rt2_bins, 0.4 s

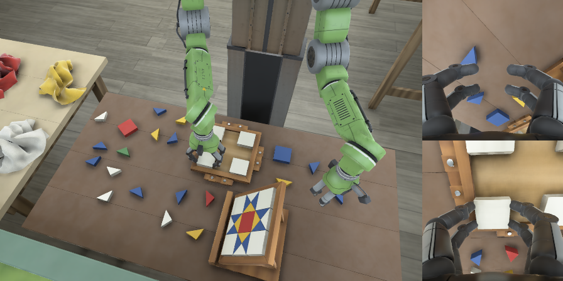R 318 -108 33, 0 0 -100, -1 100 0, 52, tips 18 -34 146, 18 34 146, -18 34 146, -18 -34 146. L 352 301 63, 0 0 -100, 69 -72 0, 39, tips 18 28 131, 18 -28 131, -18 -28 130, -18 28 131. Base. Camera 776 88 914, -51 -19 -84, -29 96 -4

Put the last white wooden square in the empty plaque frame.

0 128 128 128 128 128 128 136 128 119 129 128 140 130 128 140 130 128 116 130 128 128 128 128 128 128 175 128 128 128 128 128 128 128 128 128 128 128 128 128 128 128
